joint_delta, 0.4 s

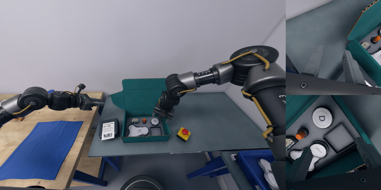R joints 103 15 -117 111 -58 -2 26, 476 -94 989, 7 10 -99, -36 -93 -12, 80. L joints 48 67 -47 121 -50 -12 -95, 537 294 1064, 56 -52 -65, -69 -73 0, 35. Torso joints 824. Base. Camera 133 4 1525, 72 3 -69, 4 -100 0

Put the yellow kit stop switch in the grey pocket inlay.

R522579466558535473274506 L501500500501499499501500 T499
